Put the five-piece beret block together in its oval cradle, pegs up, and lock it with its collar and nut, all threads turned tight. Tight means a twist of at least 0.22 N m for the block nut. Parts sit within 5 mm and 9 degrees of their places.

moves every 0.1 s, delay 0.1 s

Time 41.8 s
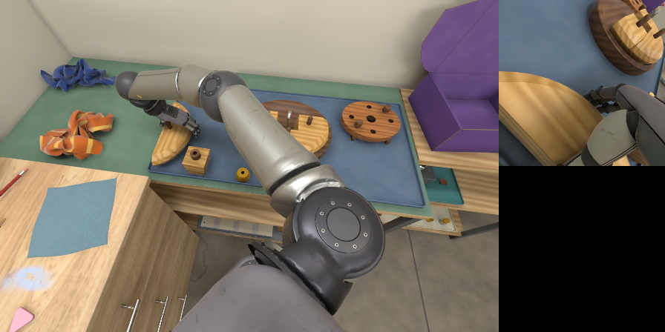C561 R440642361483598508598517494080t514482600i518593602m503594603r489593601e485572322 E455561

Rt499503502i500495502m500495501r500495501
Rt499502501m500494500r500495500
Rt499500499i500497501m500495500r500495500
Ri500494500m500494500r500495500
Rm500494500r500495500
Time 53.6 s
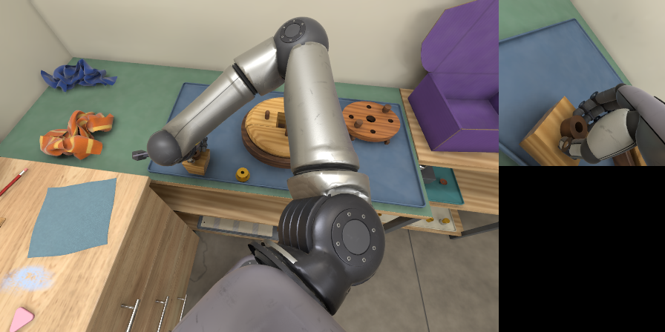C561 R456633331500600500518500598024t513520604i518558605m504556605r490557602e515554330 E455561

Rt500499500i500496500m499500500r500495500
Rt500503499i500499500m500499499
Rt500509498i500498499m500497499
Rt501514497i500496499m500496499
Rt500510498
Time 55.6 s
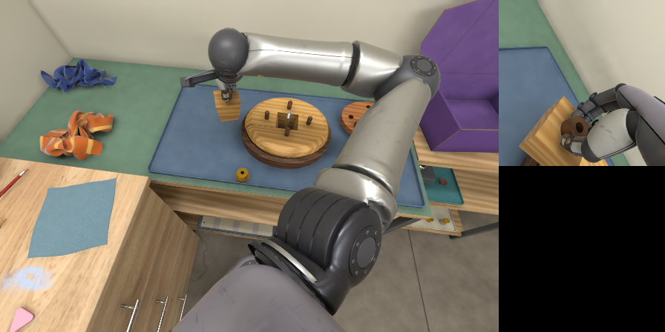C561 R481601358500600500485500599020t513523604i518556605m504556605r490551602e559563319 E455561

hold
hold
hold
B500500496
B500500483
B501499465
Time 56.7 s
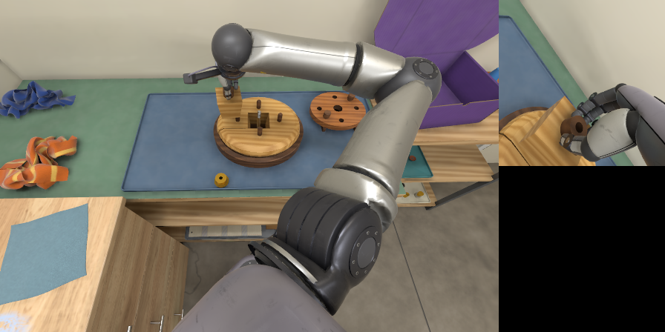C561 R482600358500600500485500599020t514523604i518556605m503555606r490551602e560563319 E455561

R499499499 B501500459
B501500478
hold
hold
hold
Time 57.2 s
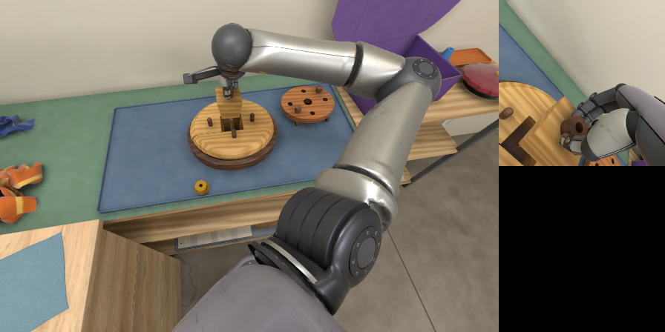C561 R482600359500600500485500599020t514523604i518556605m503555606r490551602e559563319 E455561

hold
hold
R500500499
R500503499500500499500
R500505499501500498500t500513496i499493498
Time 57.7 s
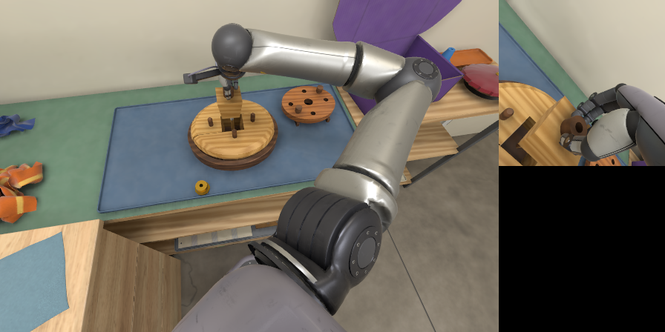C561 R482601359500600500485500599020t514523604i518556605m503555606r490551602e560563319 E455561

R500506498501501498500
R500506498501501498500
R500507498
R500507499
R499507499
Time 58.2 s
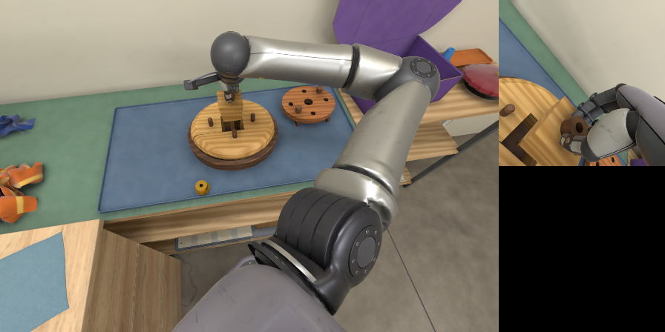C561 R482604358502600501486500599020t514523604i518556605m503555606r490551602e559563319 E455561

R499506499
R499506499
R499506499
R500506499
R500506499
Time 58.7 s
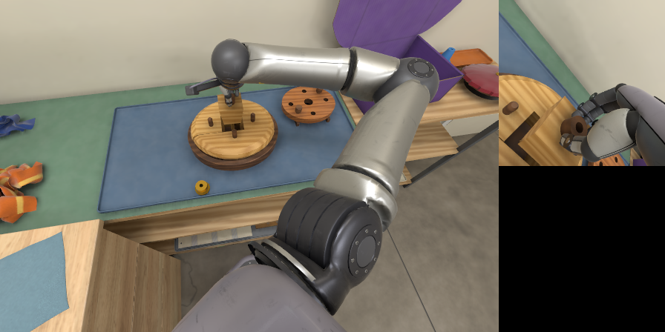C561 R482607358502600501486499599020t514523604i518556605m503555606r490551602e559564319 E455561

R500507499
R499507499
R499507499t499512496m501493497
R499506499
R499506499
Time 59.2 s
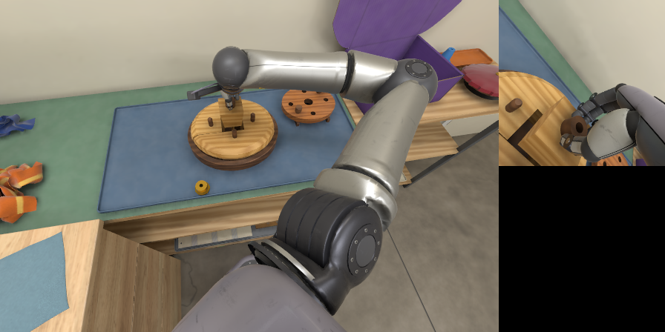C561 R482610358503600501486500599020t513523604i518555605m504555606r490551602e559564319 E455561

R500506499
R500506499
R500506499
R499507499
R499507499
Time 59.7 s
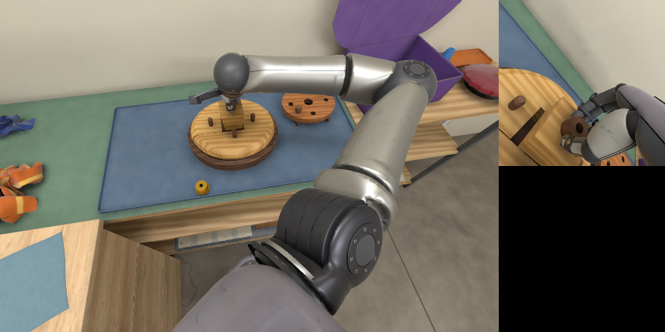C561 R482613358502600501486500599020t512522604i518555605m504555605r490551602e559565319 E455561

R499507499
R500506499t501513497i499494499
R500506499
R500507499
R500509499
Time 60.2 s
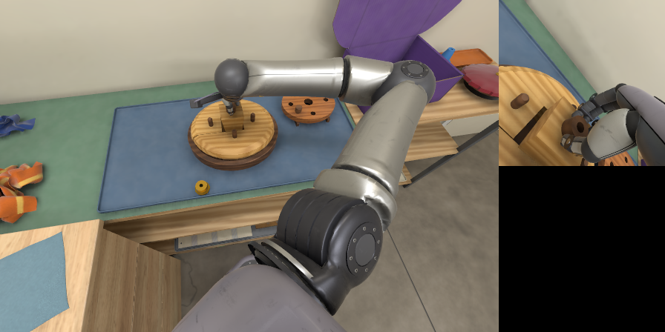C561 R482615359502600501486499599020t512523604i517556605m504556606r490551602e559565320 E455561

R500511498
R500513498
R500500500500500500500t502512497i500492498m500493498
R500499500500500499500
hold
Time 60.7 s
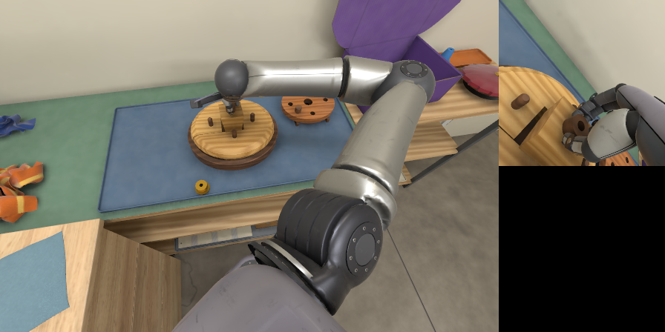C561 R482616359502600501486499599020t512525603i517557606m504558606r490551602e559565320 E455561

hold
hold
R499500498500500500500
R500500498
R500499497501501499500
R500499497502502499500
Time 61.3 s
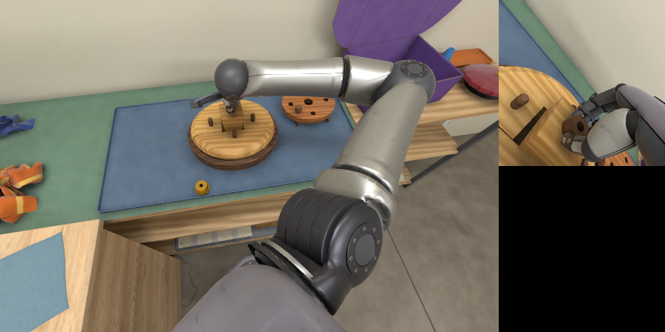C561 R482615359502600501486499599020t513524604i518557605m504557606r490551602e559565320 E455561

R500499497503502499500
R499499497503502500500
R499498497503502500500
R499498497503502500500
R499500497503502500500
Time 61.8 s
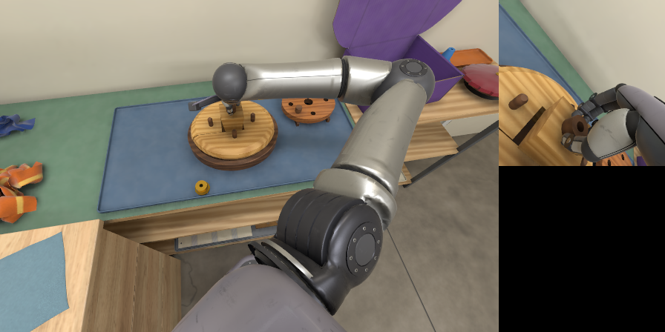C561 R482615358503600505488495599020t513524604i518556605m504557606r490551602e558565320 E455561

R500502498
R500505498502501500500
R500507499
R499509499
R499511499
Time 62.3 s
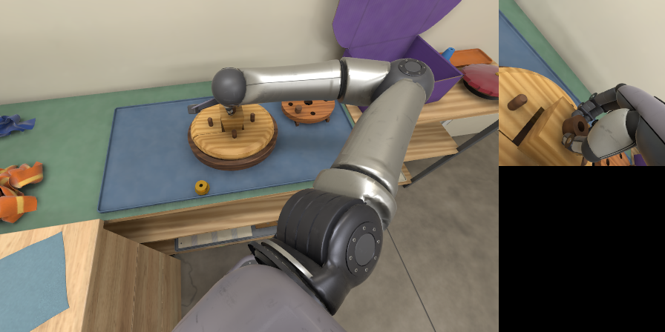C561 R482615358503600508490492599020t512525603i518557606m504558606r490551602e558565320 E455561

R499500500500500500500
hold
R500499500
hold
hold
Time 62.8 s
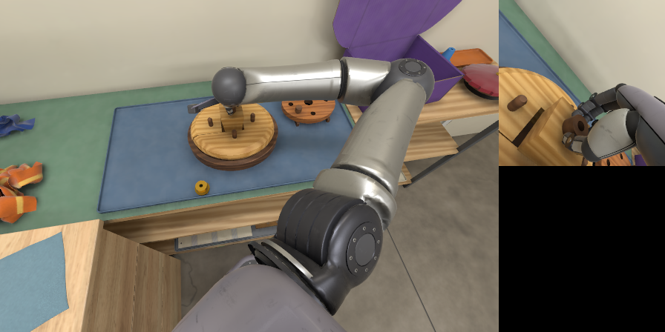C561 R482615358503600508490492599019t512525603i518557606m504558607r490551602e558565320 E455561

hold
R500500499500502499500
hold
R499500499500503499500
R499499499500503500500
hold
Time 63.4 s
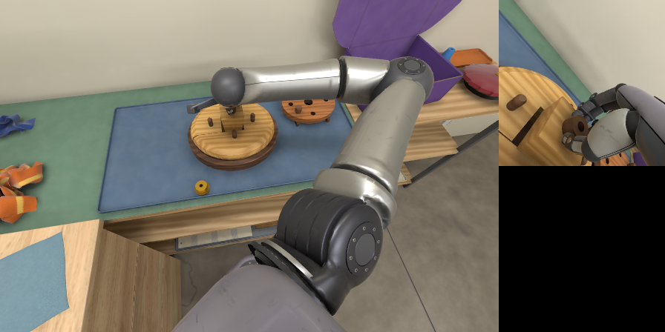C561 R482615358503600508492492599019t512525604i518557606m504558606r490551602e558564320 E455561

R499500500501501500500
Rt501513496i500494498m500494498
hold
R499499500502500500500
hold
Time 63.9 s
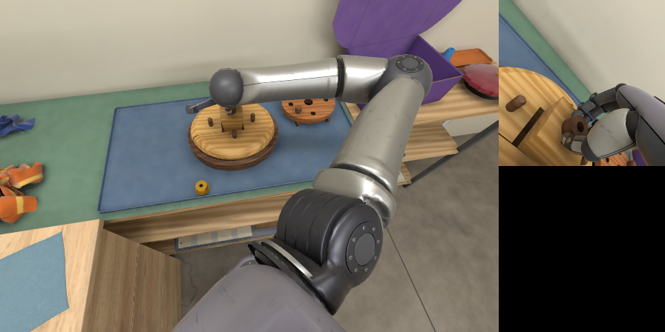C561 R482615358504600508494492599020t513524604i518557605m503557606r490551602e557563321 E455561

hold
R500500499
hold
hold
hold
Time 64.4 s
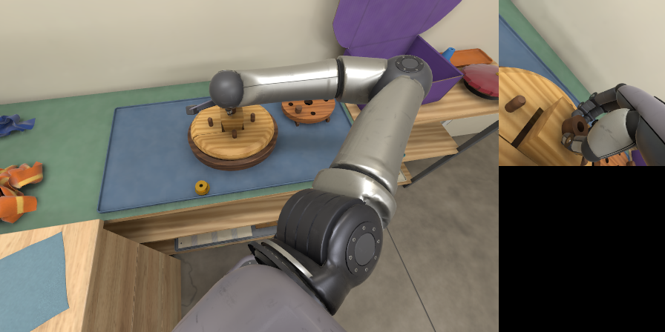C561 R482616358504599510494490599019t513525604i518557605m503557606r490551602e557564321 E455561

hold
R499499500t500513496
R499500500
R498503499
R498505499500500499500
R498506499500500498500
R499506499500500498500
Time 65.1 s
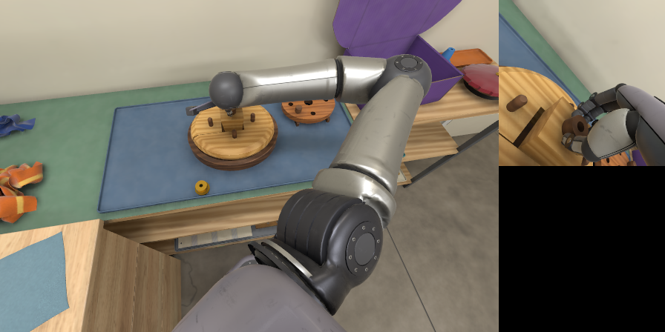C561 R482616358504599510494491599019t512525604i518557605m503557606r490551602e557563321 E455561

R499506498
R499506499499500499500
R499506499
R499506499
R499506499
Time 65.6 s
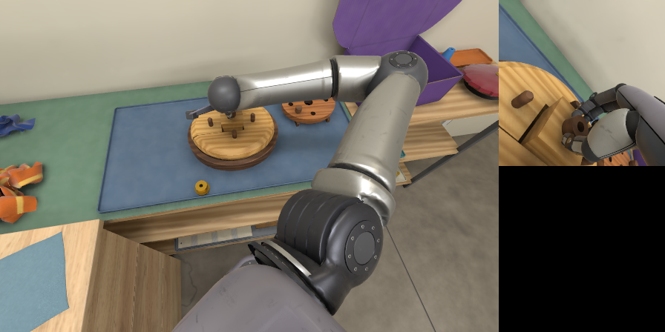C561 R482620358506599509494492599019t512525604i518557605m503557606r490551602e555563322 E455561

R500506499
R500506499
R500506499
R500506499
R499506499
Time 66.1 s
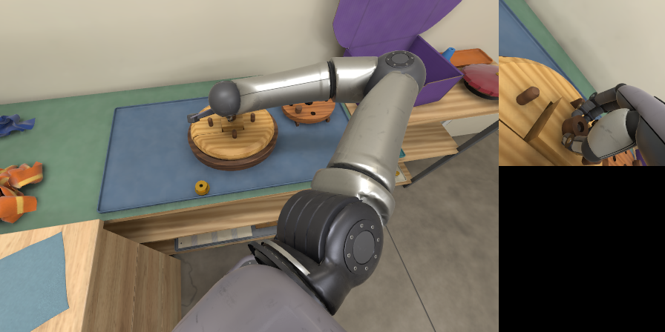C561 R482622358506599509494492599019t512525604i518557605m503557606r490551602e554563322 E455561

R499506499
R499506499
R500506499t500514496
R500506499
R500506499
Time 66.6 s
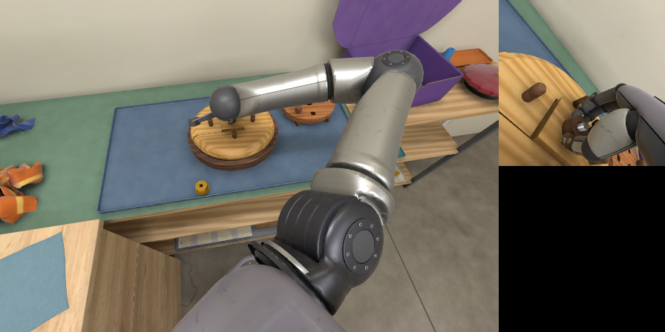C561 R482626358506599509494492599019t512525604i518557605m503558606r490551602e554563323 E455561

R499505499
R499505499
R499504499
R500503499
hold
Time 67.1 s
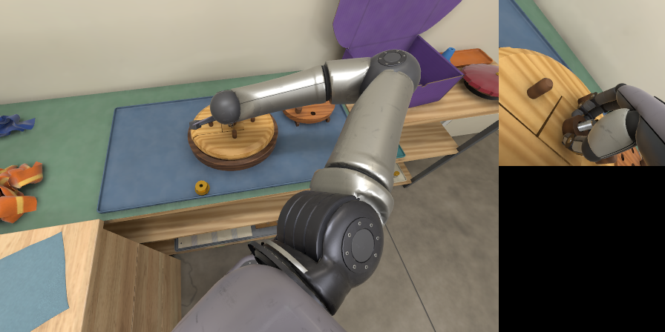C561 R482628358506599509494492599019t512525604i518557605m503558606r490551602e553563323 E455561

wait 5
R500500499
hold
hold
R500499499t501510497i499496499m500495499
R500497499500501499500t500503499i500498500m500498500
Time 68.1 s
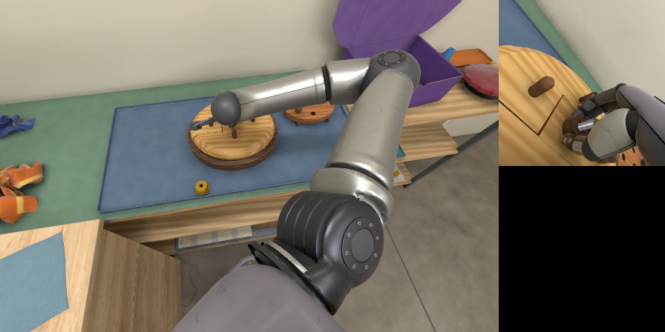C561 R482629358506599509493492599019t512525604i518557605m503558606r490551602e553563323 E455561

R499487498t500499500i500501500m500501500r500501500
R499475498
R507463503499502501500t500499500i500501500m500501499r500502500
R520459510497505502500t500497500i500503500m500502499r500504500
R536470520495508503500t500488500i500511500m500510499r500513500
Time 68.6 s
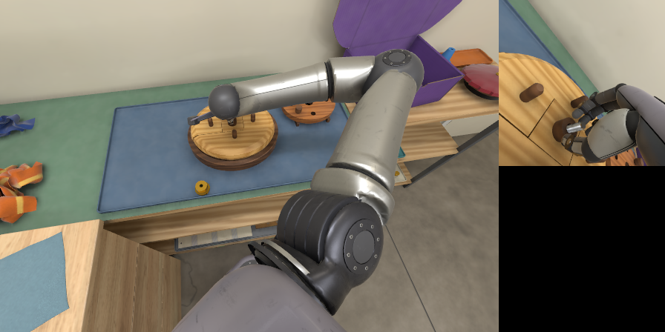C561 R482622358507599508495492600022t512524604i518558605m503559606r490552602e555563322 E455561

R548486528494511504500t501484501i500513500m500513499r500517500
R554499534494512505500
R557505536493513504500r500509500
R557506536493513504500t500497500m500501500
R558507535493513503500
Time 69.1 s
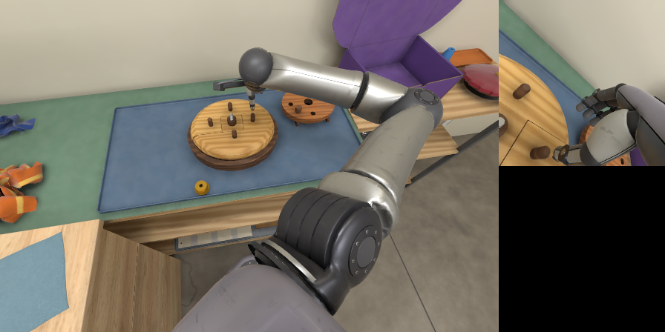C561 R501616369501600499509501600051t512508605i518572605m503573605r490570602e567575313 E455561

R557506535493513504500
R558507536493513503500
R558506536493513503500
R557506536493512503500
R557506536493512502500
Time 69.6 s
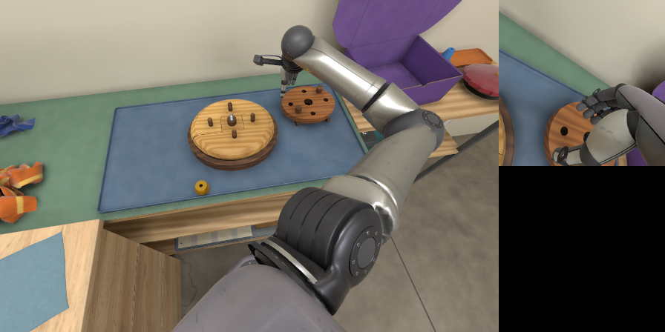C561 R528619385493599487529514595053t512507605i518572605m503572605r490572602e570581309 E455561

R557506536492512502500
R557507535492513502500
R556508534492512501500
R552509531492511501500
R545509527494510500500
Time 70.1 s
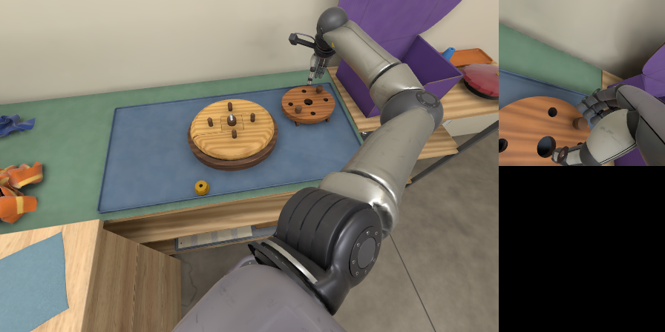C561 R549622398487597477543526587053t512507605i518572605m503572605r490572602e565573315 E455561

R529510520
R515512512500504499500
R505511505
hold
hold
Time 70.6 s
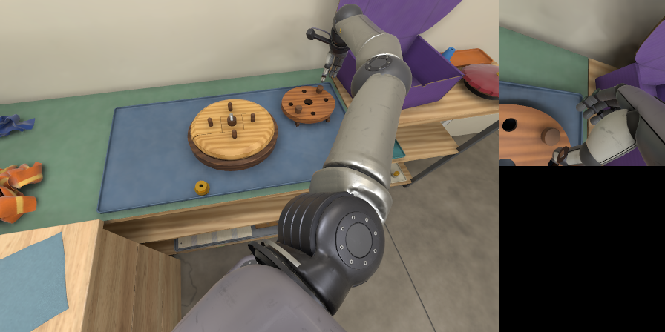C561 R561628406485595473550531581053t512507605i518572605m503572605r490572602e551566324 E455561

R499499499
hold
hold
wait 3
R499498498
hold
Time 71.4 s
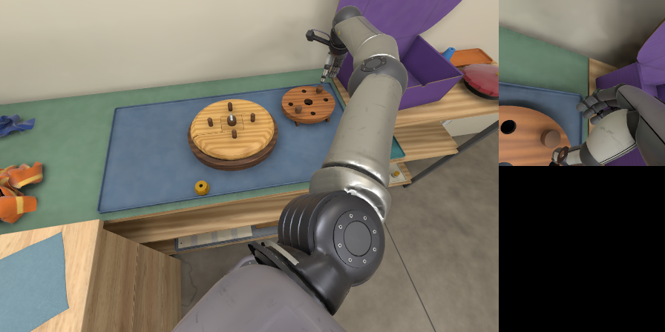C561 R561628406485595473550531581053t512507605i518572605m503572605r490572602e551567324 E455561

hold
hold
R498508496
R496517494500500501500
R494525493
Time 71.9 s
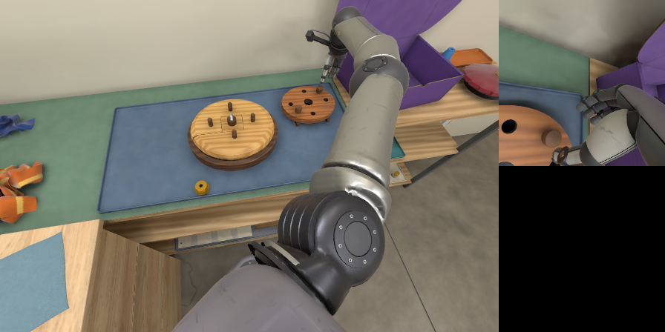C561 R561629406485595473550531581053t512507605i518572605m503572605r490572602e551567324 E455561

R494526492t500504500i500496500m500496500r500496500
R494524492i500495500m500495500r500495500
R496519493t500504500i500495500m500495500r500495500
R497512495t500504500i500495500m500495500r500495500
Rt500504500i500495500m500495500r500495500
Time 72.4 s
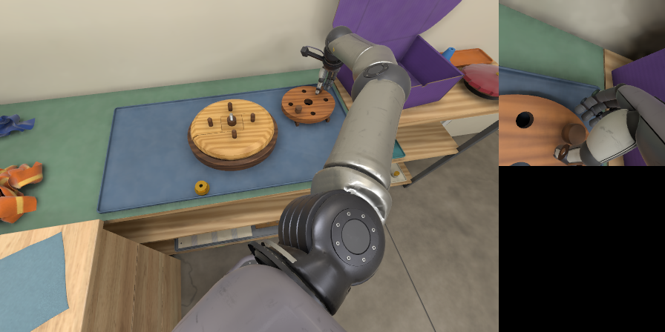C561 R559639403484595473550531581044t512511605i518567605m503567605r490567602e553569323 E455561

Rt500504500i500495500m500495500r500495500
Rt500504500i500495500m500495500r500495500
Rt500505500i499500500m500500499r500495500
Rt500505500m500502500r500495500
Rt500506499i500495499m500497499r500496500
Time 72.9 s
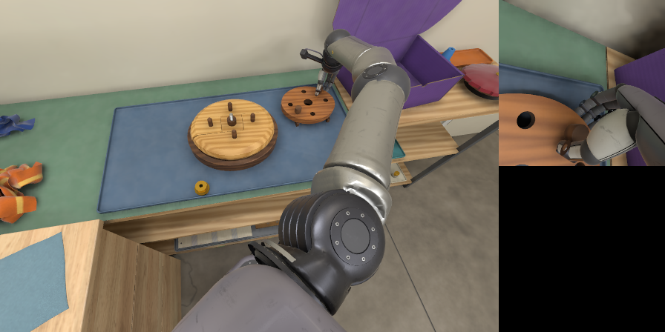C561 R559641403484595473550531581034t513516605i518563606m503563605r490559602e553569323 E455561

Rt501513497i500490498m500494499
Rt502519494i500487497m500493498r500496499
Ri500489498m500494499r500496499
R499497498t501520495i500488498m500494499
R499496498
R499490497t500519495i499488497
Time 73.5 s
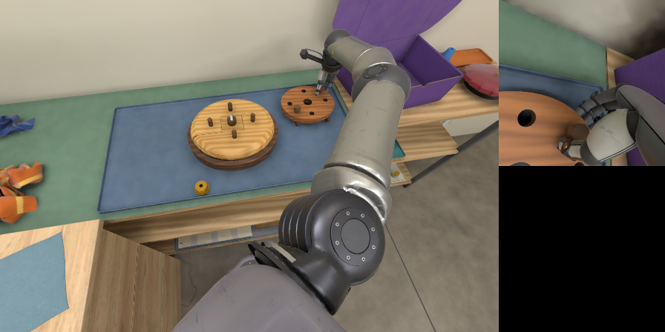C561 R559640403484595474550531581030t514518604i518560606m503561605r489558602e553569323 E455561

R499478497
R497463496
R491447493
R481440488
R467442482
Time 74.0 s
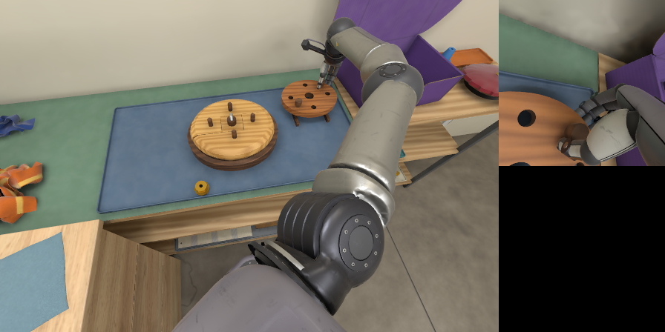C561 R558631403484595474550531581030t514518604i517560605m503561605r489558602e557567320 E455561

R455452476
R444466471
R438478468
R435486467499501500500
R434491466
